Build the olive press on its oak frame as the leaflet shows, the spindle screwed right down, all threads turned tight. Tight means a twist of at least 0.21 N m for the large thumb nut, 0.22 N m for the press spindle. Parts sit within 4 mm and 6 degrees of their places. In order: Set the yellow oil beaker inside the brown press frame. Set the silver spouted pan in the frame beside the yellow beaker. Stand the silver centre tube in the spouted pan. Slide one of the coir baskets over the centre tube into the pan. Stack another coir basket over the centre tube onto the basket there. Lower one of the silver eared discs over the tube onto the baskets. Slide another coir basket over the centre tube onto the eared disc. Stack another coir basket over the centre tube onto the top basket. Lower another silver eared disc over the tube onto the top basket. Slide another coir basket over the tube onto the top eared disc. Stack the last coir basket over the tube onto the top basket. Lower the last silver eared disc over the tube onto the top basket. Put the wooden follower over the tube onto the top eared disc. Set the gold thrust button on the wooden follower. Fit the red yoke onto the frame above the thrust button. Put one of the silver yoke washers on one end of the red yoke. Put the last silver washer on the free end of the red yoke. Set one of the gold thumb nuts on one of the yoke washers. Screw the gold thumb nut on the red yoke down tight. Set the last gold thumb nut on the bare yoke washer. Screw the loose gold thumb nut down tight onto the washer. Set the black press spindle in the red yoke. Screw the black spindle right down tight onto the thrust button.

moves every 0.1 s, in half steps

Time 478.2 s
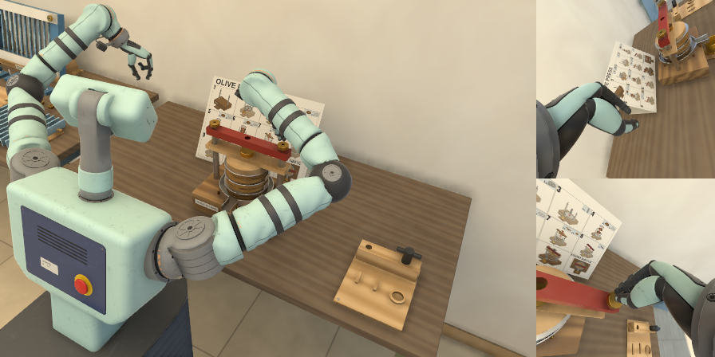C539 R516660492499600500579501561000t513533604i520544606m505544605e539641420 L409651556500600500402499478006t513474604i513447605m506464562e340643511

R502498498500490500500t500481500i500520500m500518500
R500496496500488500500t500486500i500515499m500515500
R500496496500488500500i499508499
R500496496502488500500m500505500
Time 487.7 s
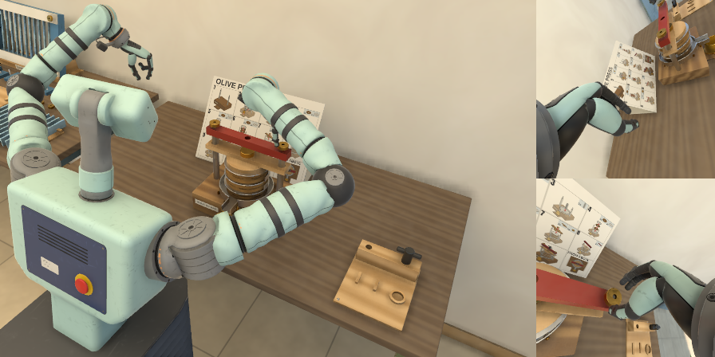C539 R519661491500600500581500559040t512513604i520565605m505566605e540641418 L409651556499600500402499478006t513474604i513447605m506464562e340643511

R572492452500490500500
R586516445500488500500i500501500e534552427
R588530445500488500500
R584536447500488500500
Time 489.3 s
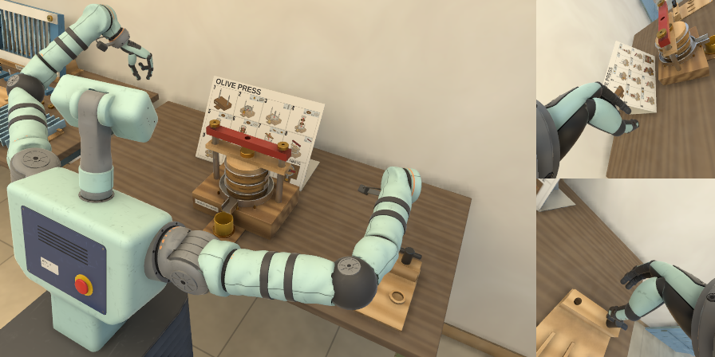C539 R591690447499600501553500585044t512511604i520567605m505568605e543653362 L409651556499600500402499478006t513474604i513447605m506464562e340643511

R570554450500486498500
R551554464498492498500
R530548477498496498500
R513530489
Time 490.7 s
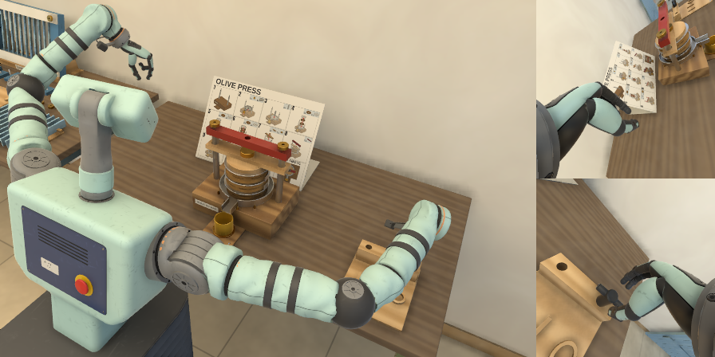C539 R604704438500600500546500589044t512511604i520567605m505568605e545666363 L409651556499600500402499478006t513474604i513447605m506464562e340643511

hold
R498500498
R498518502
R498534506500498500500t501503500i500497500m500497500
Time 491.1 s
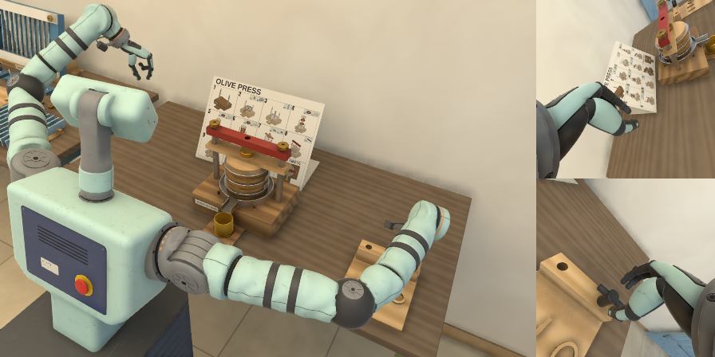C539 R604706439500600500546500589044t512511604i520567605m505568605e545667363 L409651556499600500402499478006t513474604i513447605m506464562e340643511

R498540506t501505500i500495500m500495500
R498536500m500495500
R496520498t500505500i500496500m500495500
Rt500502500i500499500m500499500
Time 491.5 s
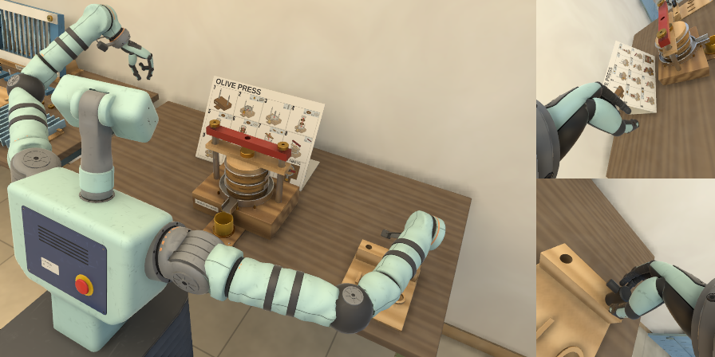C539 R604714440500600500545500589034t513516604i520563605m505562605e545672364 L409651556499600500402499478006t513474604i513447605m506464562e340643511

Rt500507499i500497500m500497499
R498496498t500503500i500496500m500496500
Rt500503500i500495500m500495500
Rt500502500i500495500m500496500
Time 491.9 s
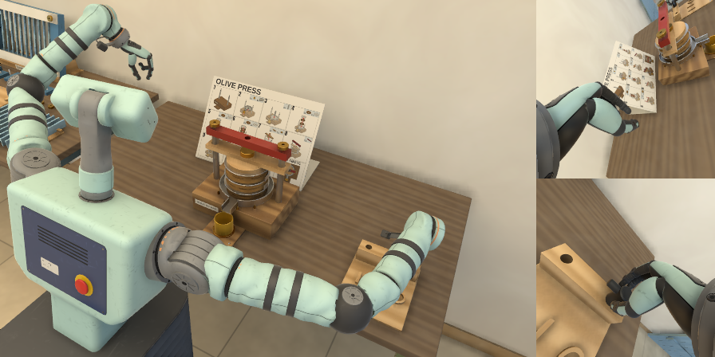C539 R604714440500600500546500589026t513520604i520558605m505558605e545672364 L409651556499600500402499478006t513474604i513447605m506464562e340643511

Rt500503500i500495500m500495500
Rt500503500i500495500m501500500
Rt499500500i500495500m500501500
Rt500501500i500499500m500498499
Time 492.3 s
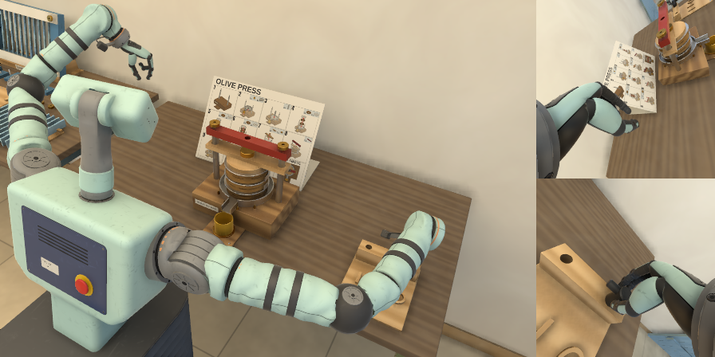C539 R604714440500600500546500589022t513521604i520554606m506557605e545672364 L409651556499600500402499478006t513474604i513447605m506464562e340643511

Rt500508499i499497499m500494499
Rt501509498m500494498
Rt501510497i499495498
Rt501510497m499495498
hold
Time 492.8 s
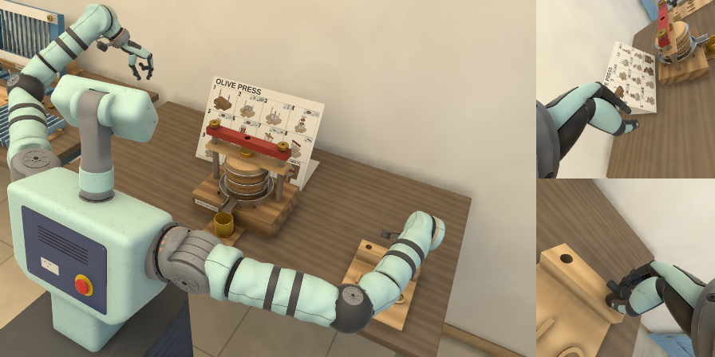C539 R604714440500600500545500589019t513523604i520554605m505555605e545672364 L409651556499600500402499478006t513474604i513447605m506464562e340643511

hold
R498474498
R498454498
R496442496t500511497m500494498
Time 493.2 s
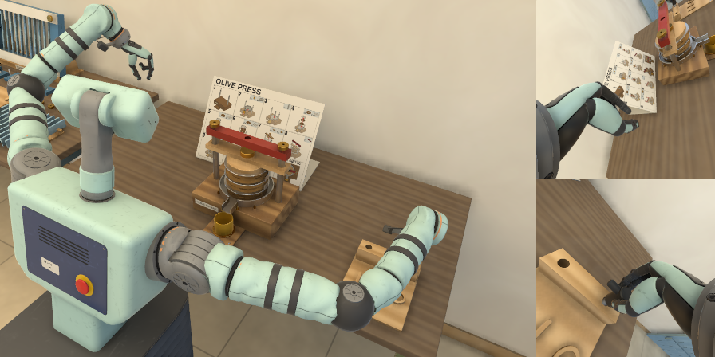C539 R604709440500600500545500589019t513523604i520554605m505555605e545669364 L409651556499600500402499478006t513474604i513447605m506464562e340643511

R492436499i499494498
R481428508t501513496m500493497
R465422517t501514496i499493498m500492497
R446422529t501515496
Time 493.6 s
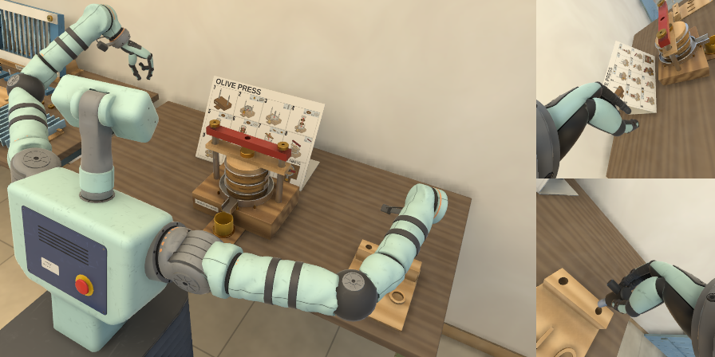C539 R599694443500600500546500589019t513523604i519553605m505555605e545661364 L409651556499600500402499478006t513474604i513447605m506464562e340643511

R429426536500502500500
R419432541
R415438541500502502500
R413442541500502502500
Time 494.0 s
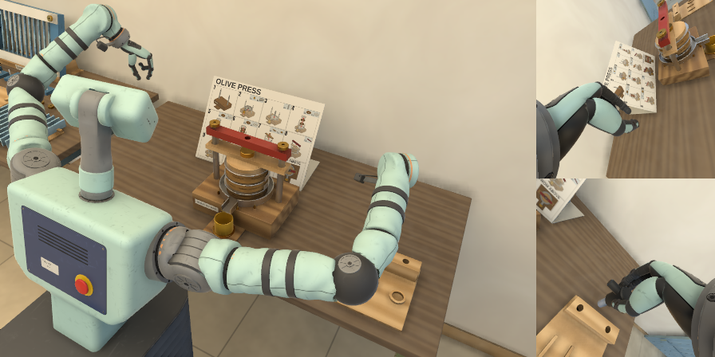C539 R582680452500600499547501588019t513523604i520553605m505555605e543650365 L409651556499600500402499478006t513474604i513447605m506464562e340643511

R411444541502502500500
R411444539502502500500
R411446537
R411446535500502502500
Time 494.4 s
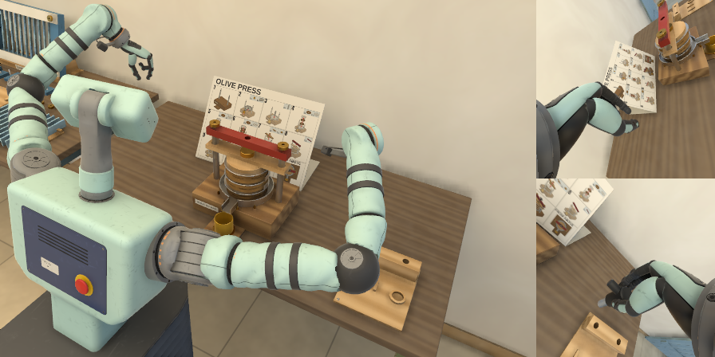C539 R563669462500600500549500587019t513523604i520553605m505555605e545650370 L409651556499600500402499478006t513474604i513447605m506464562e340643511

R408446534
R408444532
R408442528
R406442524
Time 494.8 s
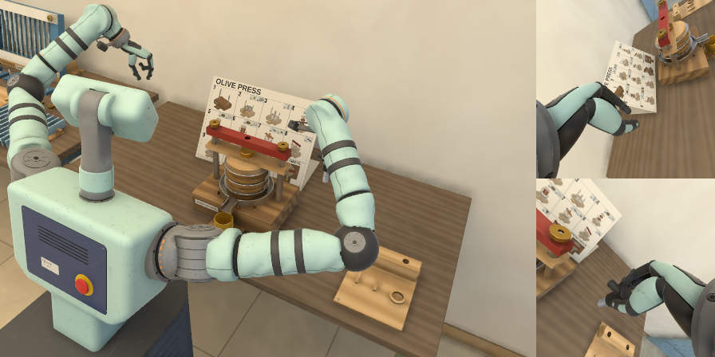C539 R543658469500600499549501587019t513523604i520553605m505555605e547650383 L409651556499600500402499478006t513474604i513447605m506464562e340643511

R404444524
R406448530
R407452536
R409456546502498502500
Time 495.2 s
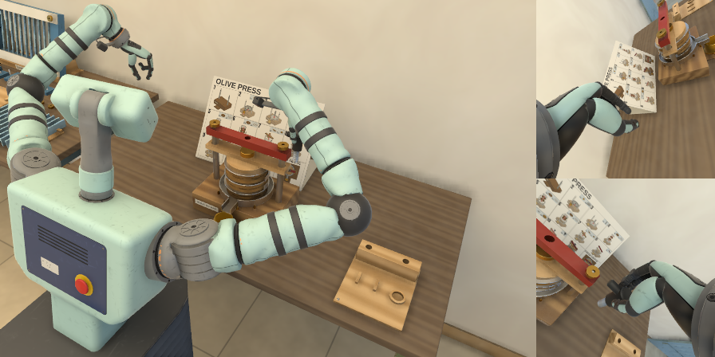C539 R523648477500600499549501587019t513523604i520553605m505555605e545643399 L409651556499600500402499478006t513474604i513447605m506464562e340643511

R412462555
R415470561500496500500e464476597
R419476567e458482596
R422486573502498500500e451488592
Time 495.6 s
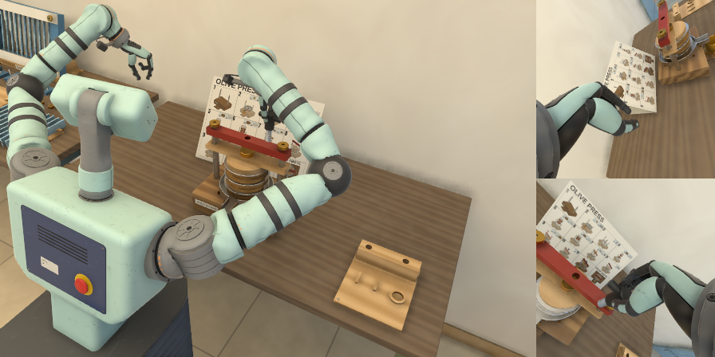C539 R505643491500600499547501588019t513523604i520553605m505555605e538636419 L409651556499600500402499478006t513474604i513447605m506464562e340643511

R426494572
R441508561502498502500
R457518544
R480518520
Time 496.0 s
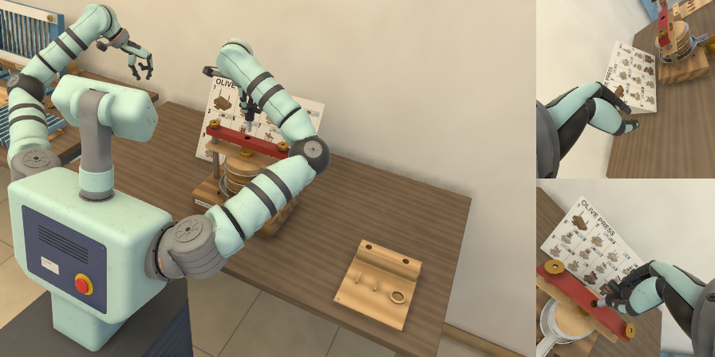C539 R493646504500600499546501589019t513523604i520553605m505555605e528635434 L409651557499600500402499478006t513474604i513447605m506464562e340644511

R496510502
hold
R502498496
hold
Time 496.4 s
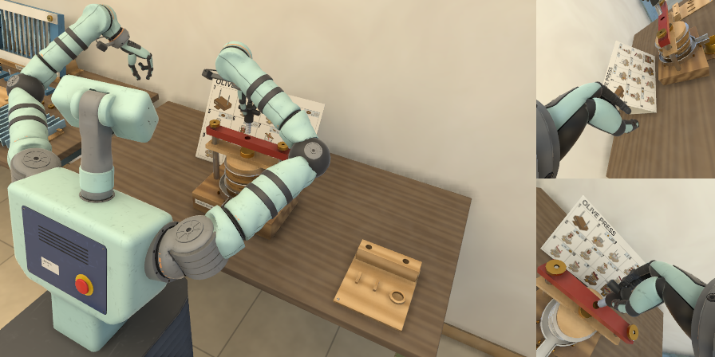C539 R493647504499600500546500589019t513523604i520553605m505555605e528636434 L409651556499600500402499478006t513474604i513447605m506464562e340644511

R500496498
hold
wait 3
R502496496
R504496496t500514496
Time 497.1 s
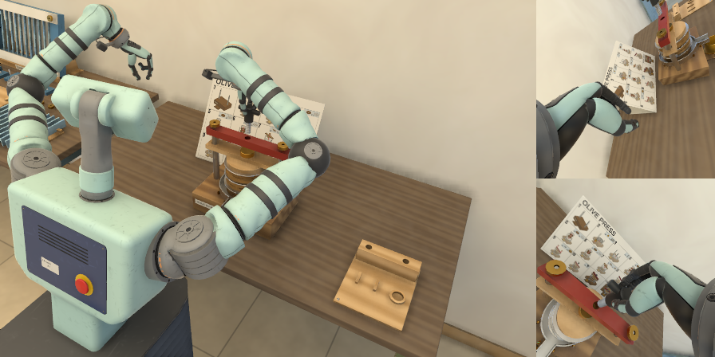C539 R493647505499600500546501589019t513523604i520553605m505555605e528636434 L409651556499600500402499478006t513474604i513447605m506464562e340644511

hold
hold
hold
R500502496498500498500
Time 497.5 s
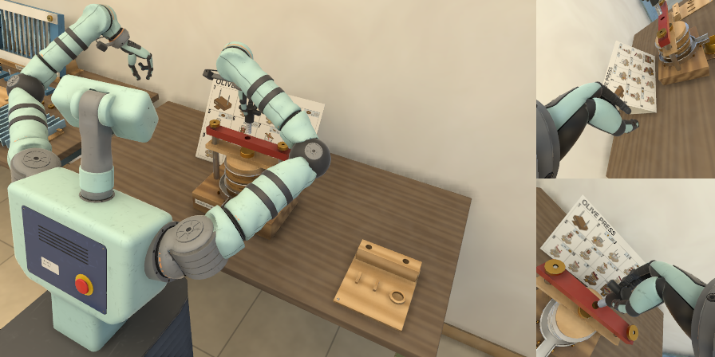C539 R493647504499600500546501589019t513523604i520553605m505555605e528636434 L409651556499600500402499478006t513474604i513447605m506464562e340644511

R498508496
R498508496
R500506496
R502504496
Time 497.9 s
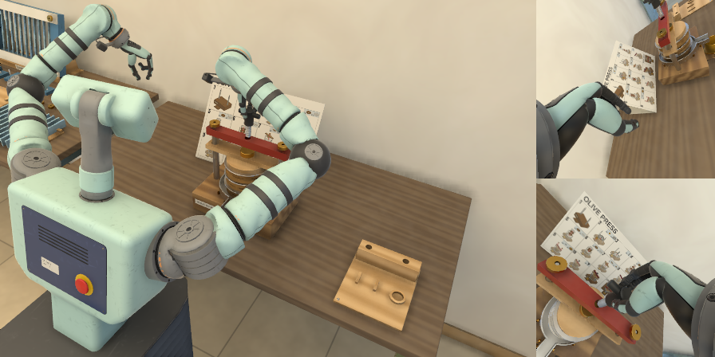C539 R493650504500600499546501589019t513523604i520553605m505555605e529637434 L409651556499600500402499478006t513474604i513447605m506464562e340644511

hold
R500498496
hold
hold
hold
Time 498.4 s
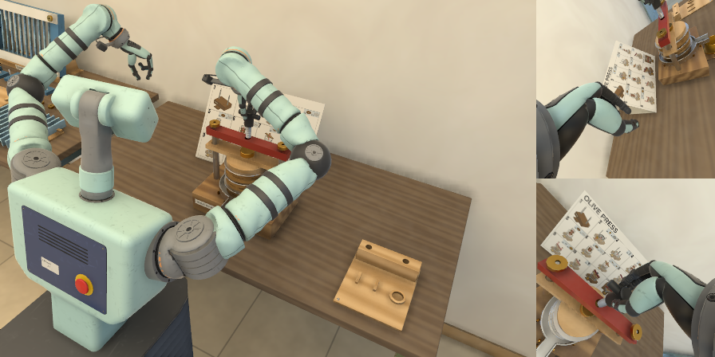C539 R493651504500600499546501589019t513523604i520553605m505555605e529638434 L409651556499600500402499478006t513474604i513447605m506464562e340644511

R498496498498500500500
R496498498496500500500
hold
hold
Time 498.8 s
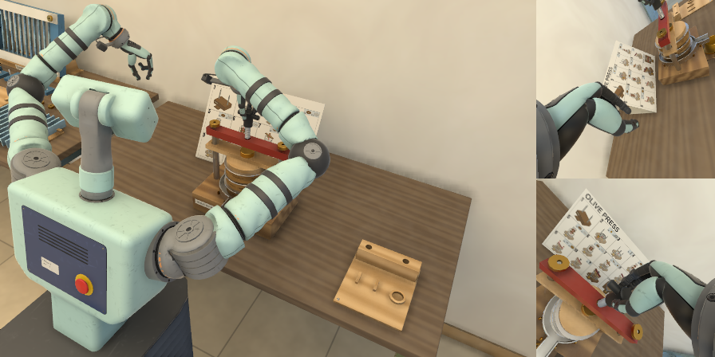C539 R492651505500600497546503589019t513523604i520553605m505555605e528637435 L409651556499600500402499478006t513474604i513447605m506464562e340644511

hold
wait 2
R502498498
R502500498
R500502498
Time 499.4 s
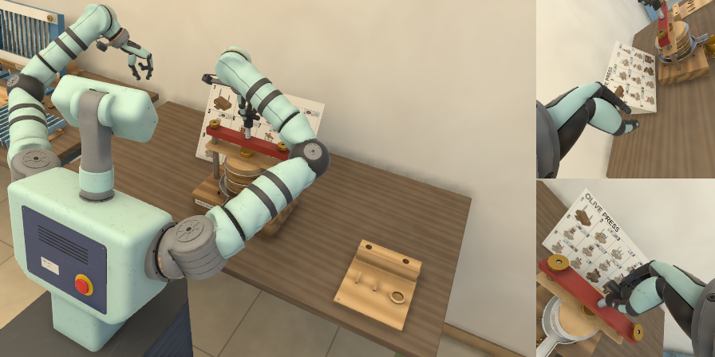C539 R493651505500600497546503589019t513523604i520553605m505555605e528638435 L409651556499600500402499478006t513474604i513447605m506464562e340644511

R500502498
R500502498
hold
R502500496
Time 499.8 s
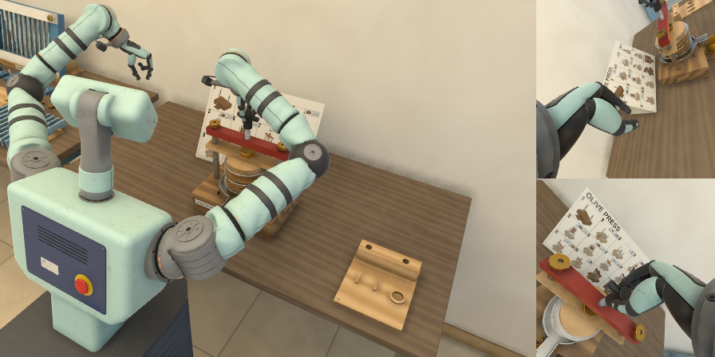C539 R492652505500600497546503589019t513522604i519553605m505555605e529638435 L409651556500600500402500478006t513474604i513447605m506464562e340644511

Rt500516495
hold
hold
R502496496
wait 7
Rt499511497i500496499m500495499
Rt500503500i500499500m500498500
Rt500499500i500501500m500501500
Rt500499500i500501500
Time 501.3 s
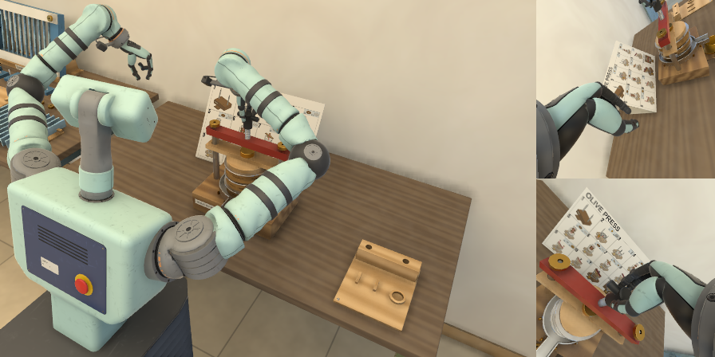C539 R492652505500600497546503589022t513521605i520554605m505556605e529638435 L409651556500600500402499478006t513474604i513447605m506464562e340644511

Rt500499500i500502500m500502500
R500498496t500498500i500503500m500503500
Rt500494500i500508500m500506500
Rt499489500i500513500m500511500
Rt500485500i500517500m500515500
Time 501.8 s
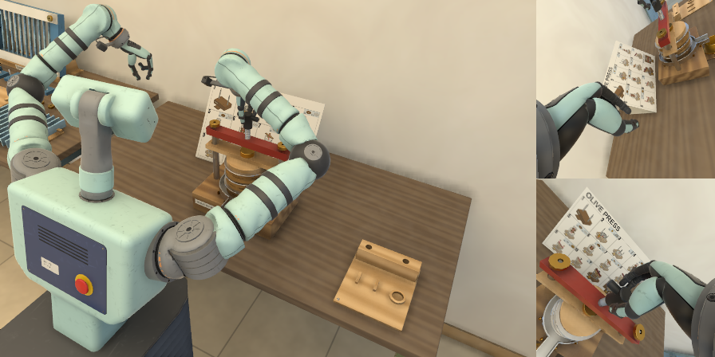C539 R492653505500600497546503589039t513513605i520565605m505565605e529638435 L409651556499600500402499478006t513474604i513447605m506464562e340644511

Rt500487500i500514500m500514500
Ri500509500
hold
hold
hold
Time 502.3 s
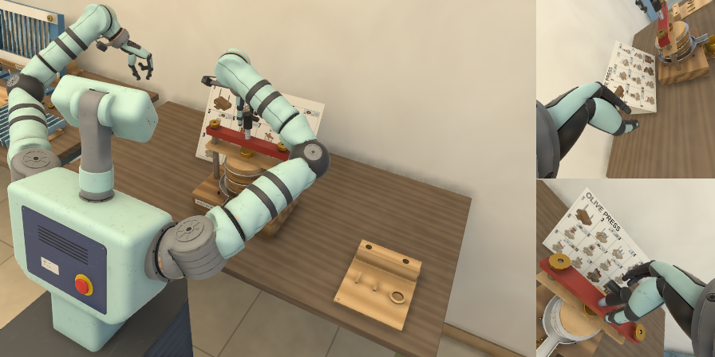C539 R492653505500600497546503589061t513502605i520576605m505576605e529638435 L409651556499600500402499478006t513474604i513447605m506464562e340644511

R504496498
R510496503504500500500
R511496509506500500500
R494496523
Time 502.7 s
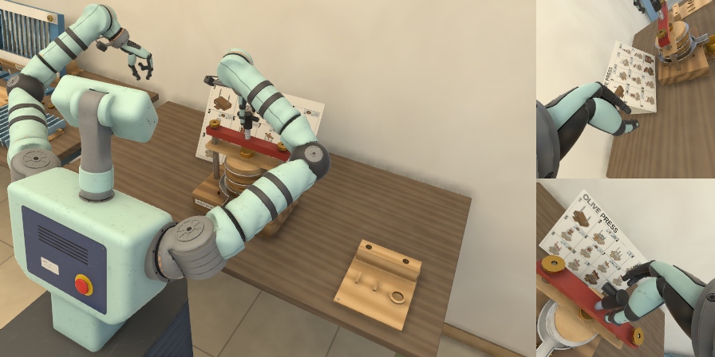C539 R494652507500600499546501589062t513502605i520576605m505576605e529639435 L409651556499600500402499478006t513474604i513447605m506464562e340644511

R481498536
R488498545
R508498548
R531500536
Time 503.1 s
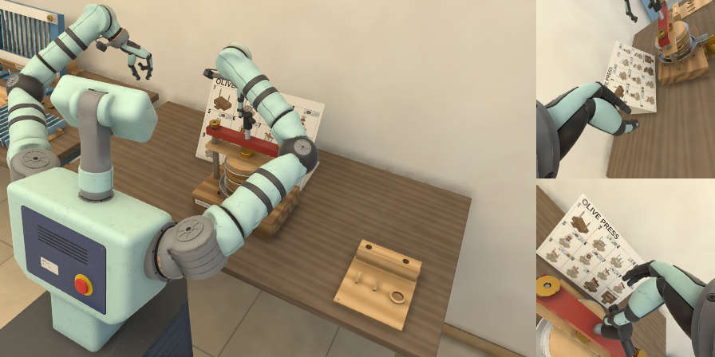C539 R493652517500600499546501589065t513499604i520576605m505576605e523640442 L408651556500600500402500478006t513474604i513447605m506464562e340644511

R546502520
R554502498t499505500
R550500476e527522482
R535500457t496504500e532514471
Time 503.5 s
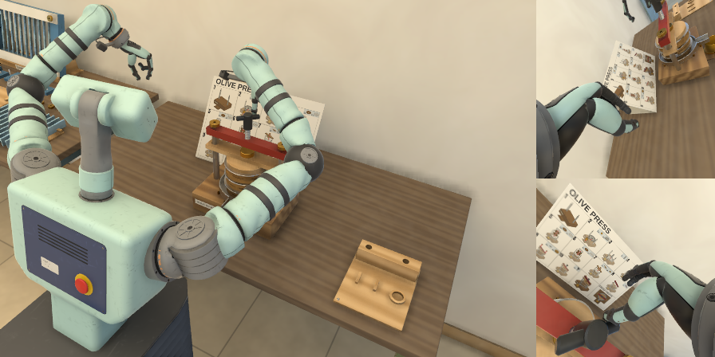C539 R503653516500600499547501589060t516504604i520576605m505576605e527644440 L409651557500600500402499478006t513474604i513447605m506464562e340644511

R514498447t495502500e529502467
R490496447t495500500
R470498454t496498500
R456500474t498496500
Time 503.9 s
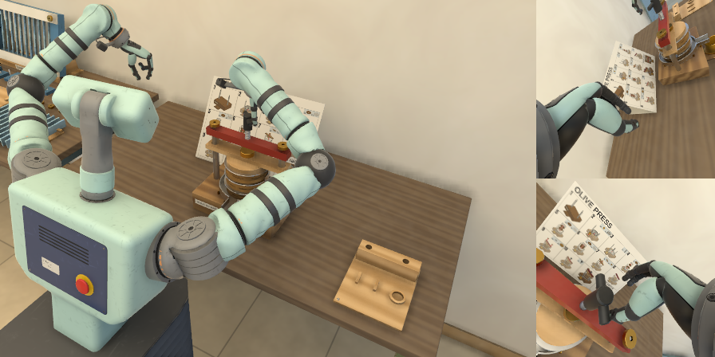C539 R500654506500600500547500589057t510507605i520576605m505576605e532643433 L409651556499600500402499478006t513474604i513447605m506464562e340644511

R449500494t500494500
R453498518t502494500
R465498535t503495500
R484500545t505497500
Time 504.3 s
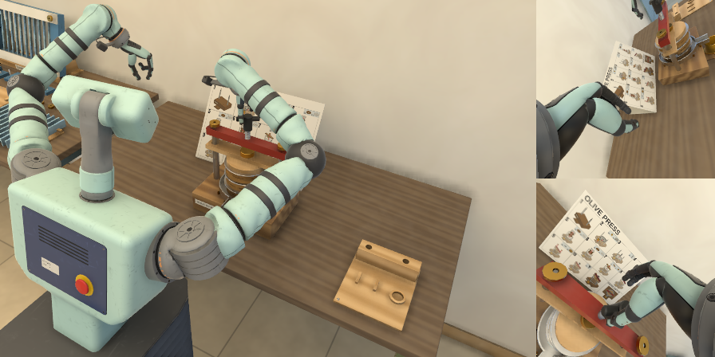C539 R492654511500600499546501589065t508499604i520576605m505576605e527640438 L409651556499600500402499478006t513474604i513447605m506464562e340644511

R506500548
R529500538t506502500e488526521
R546502522t504505501e501530510
R554502500t502507501
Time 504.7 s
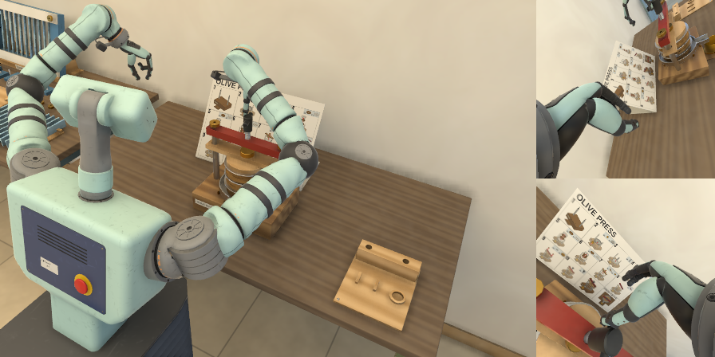C539 R498655519500600499546501589066t517497604i520576605m505576605e524644443 L408651556500600500402500478006t513474604i513447605m506464562e340644511

R550500478t499507501
R537498457t496506500
R516498445t495503500
R491498445t494501499
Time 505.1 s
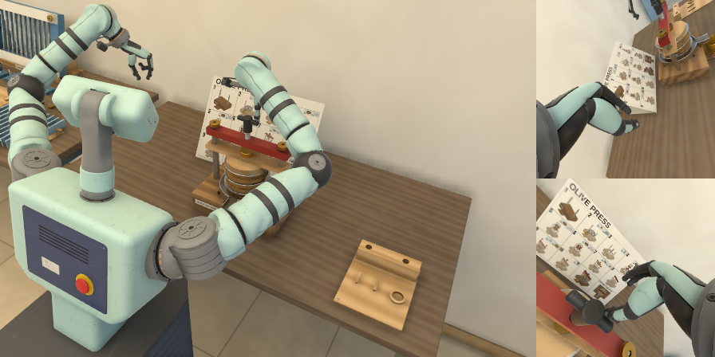C539 R504655510500600500547500588057t515507605i520576605m505576605e531645436 L409651556499600500402499478006t513474604i513447605m506464562e340644511

R470498454t494498499
R456498474t496496499
R449498494t498494500
R453500516t500494500
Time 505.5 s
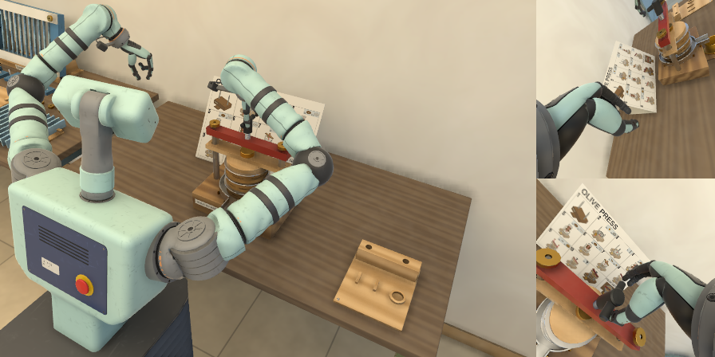C539 R495656507500600500546500589059t508505604i520576605m505576605e531642434 L409651556499600500402499478006t513474604i513447605m506464562e340644511

R463500535t502494500
R484500545t504496500e467518543
R506500548t506498501
R529500540t506501501
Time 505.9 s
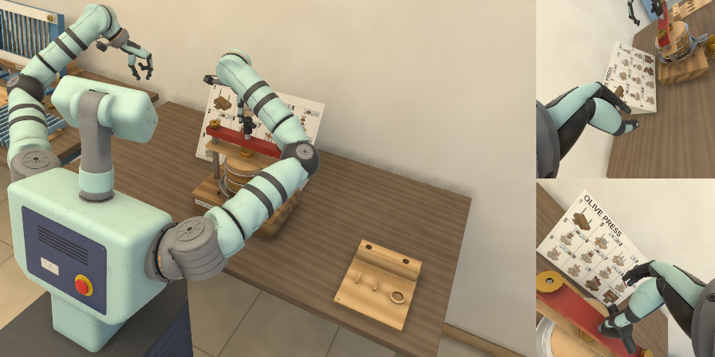C539 R493656517500600499546501589068t512496604i520576605m505576605e524644442 L409651556500600500402499478006t513474604i513447605m506464562e340644511

R546500522t505503501
R552502500t502506501
R550500478t499508501
R539500459t496507500
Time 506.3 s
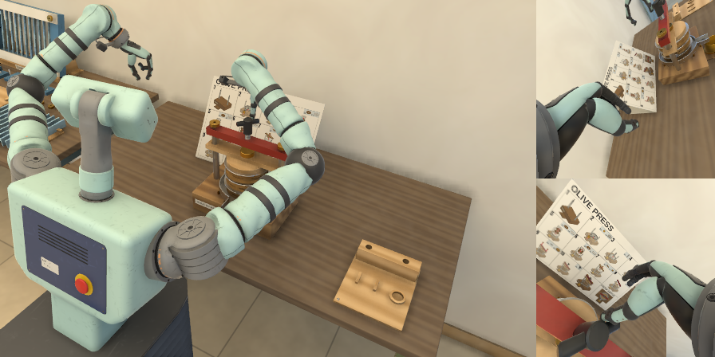C539 R503657516500600499547501588062t519502605i520576605m505576605e527646440 L409651557500600500402499478006t513474604i513447605m506464562e340644511

R518498446t494505500
R493498444t494501500
R472498452t494498500
R456498472t496496500
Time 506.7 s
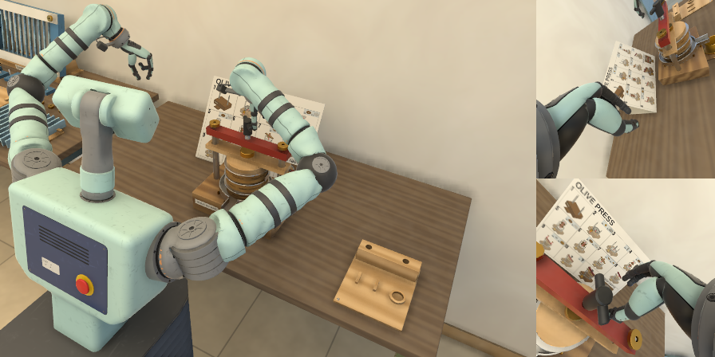C539 R500657506500600500547500589057t511507605i520576605m505576605e533645433 L409651556499600500402499478006t513474604i513447605m506464562e340644511

R447500494t498495499e482496522
R451500516t500494499e471500537
R463500535t503494499e467506541
R484500545t504496500e467512541
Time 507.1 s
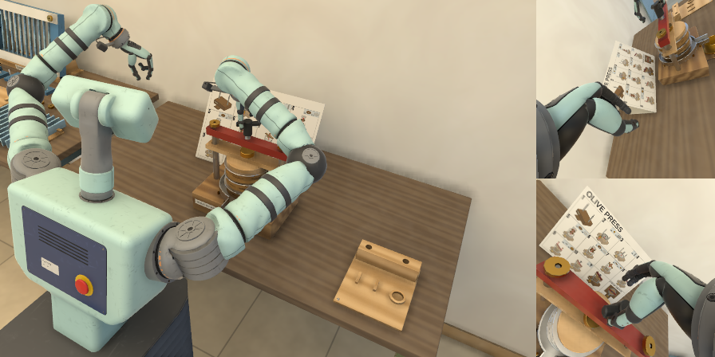C539 R491658511500600499546501589064t508500604i520576605m505576605e528643439 L409651556499600500402499478006t513474604i513447605m506464562e340644511

R506498548t506499501e475518532
R529500538t506501501
R544500522t504504501
R552502502t502506501
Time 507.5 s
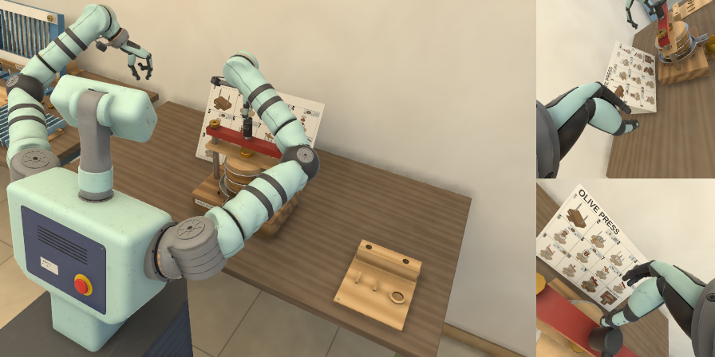C539 R498659519500600499546501589067t517496604i520576605m505576605e525647443 L408651556500600500402500478006t513474604i513447605m506464562e340644511

R551500480t499508501
R539500459t496507500
R520498446t494504500
R493498444t493501499
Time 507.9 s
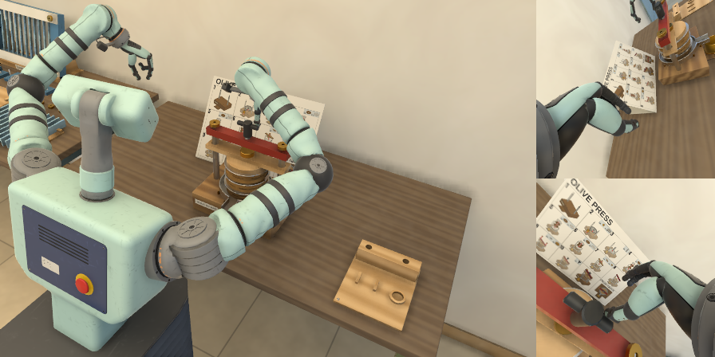C539 R504659511500600500547500588057t515507605i520576605m505576605e532648435 L409651556499600500402499478006t513474604i513447605m506464562e340644511

R472498452t494498499
R456500472t496496499
R449500492t498494500e482494522
R453500516t501494500e471500537
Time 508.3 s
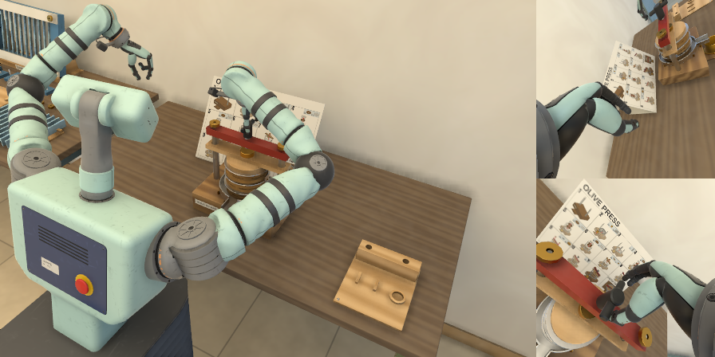C539 R495660507500600500546500589059t508505604i520576605m505576605e532645434 L409651556499600500402499478006t513474604i513447605m506464562e340643511

R463498533t503494500e467504541
R482498546t505496500e467512541
R504500548t506499501
R527500540t506501501
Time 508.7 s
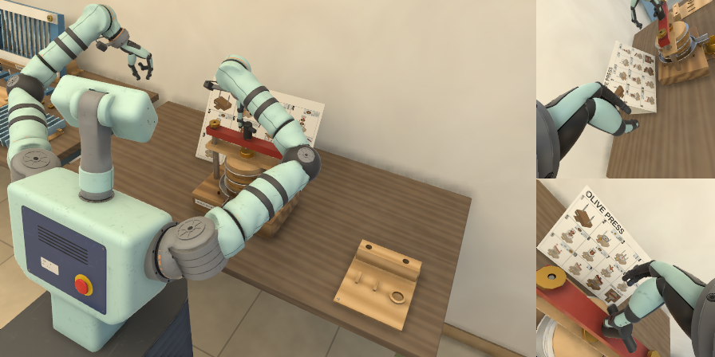C539 R493660516500600499546501589067t512497604i520576605m505576605e525646442 L409651556500600500402499478006t513474604i513447605m506464562e340644511

R544500524t504503501
R552500502t501506501
R551500484t499507501
R533500483t496507500
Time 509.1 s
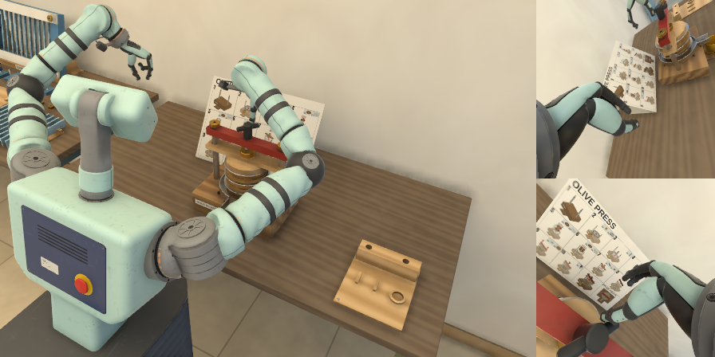C539 R502661517500600499547501588062t518502605i520576605m505576605e528649440 L409651556500600500402499478006t513474604i513447605m506464562e340644511

Rt494504500
Rt494502500
Rt494500500
hold
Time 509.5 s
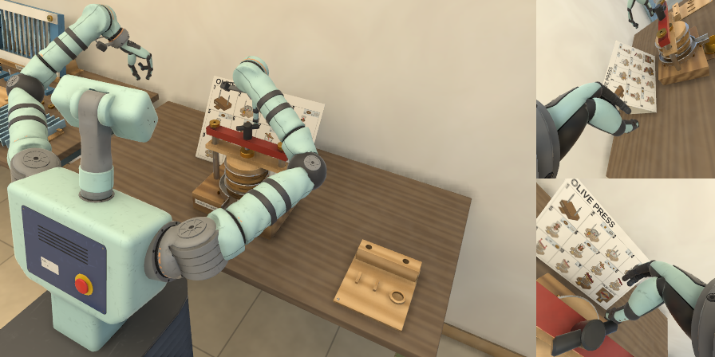C539 R503661517500600499547501589058t513505605i520576605m505576605e529649439 L409651556500600500402500478006t513474604i513447605m506464562e340644511

R503496490t496498499
R505494486t496497499
R505494486
R505496486t497496499
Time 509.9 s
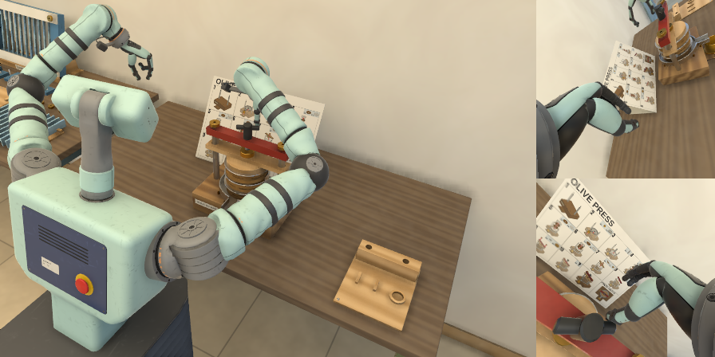C539 R504661515500600500547500589059t512505604i520576605m505576605e530649438 L409651556499600500402499478006t513474604i513447605m506464562e340644511

R503496484t498496500
R503496484t497495500
R503498484t497493500
R503498482t496491499
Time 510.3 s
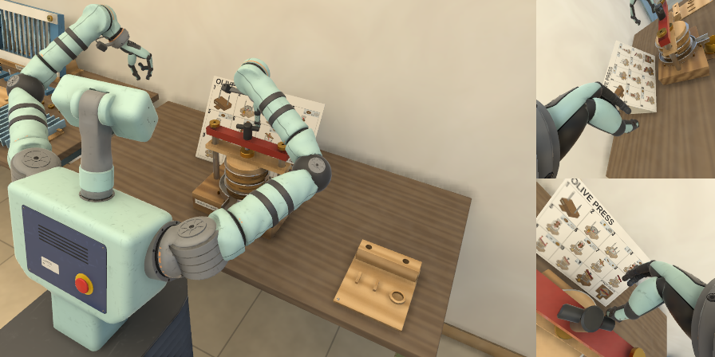C539 R504661513500600499547501588055t514508605i520576605m505576605e531649436 L409651557500600500402499478006t513474604i513447605m506464562e340643511

R502498480t496489498
R500498480t495487498
R498498480t494485498
R498498480t493482498
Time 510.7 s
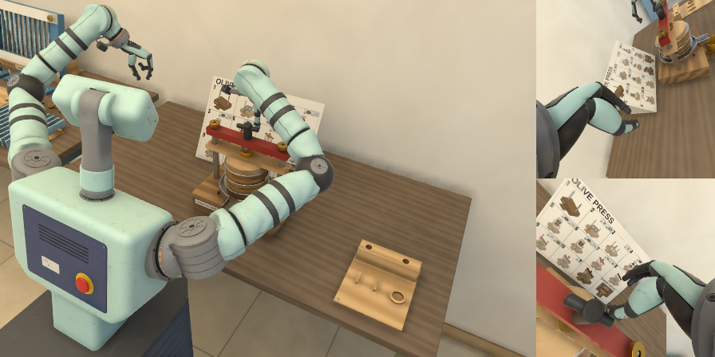C539 R504660511500600499547501588051t516512605i520576605m505576605e532648435 L409651557499600500402499478006t513474604i513447605m506464562e339643511

R498500480502498500500t492479497
Rt492476497
R502496494500500500500t491474496
R502498494t491473495
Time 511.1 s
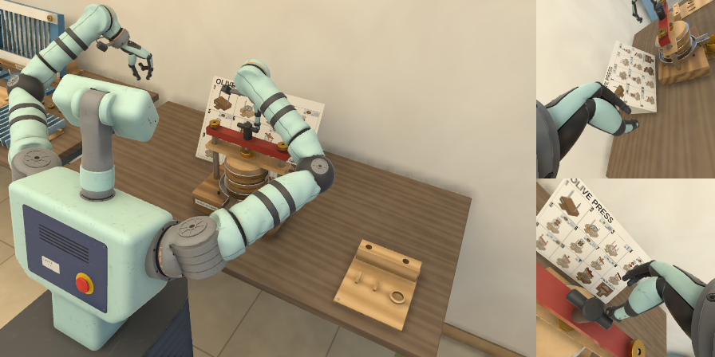C539 R504660511500600499548501588056t514508605i520576605m505576605e533648434 L409651557499600500402499478006t513474604i513447605m506464562e339643511

Rt491474494
Rt491474493
hold
Rt491476493
R497498488502496500500t491478493
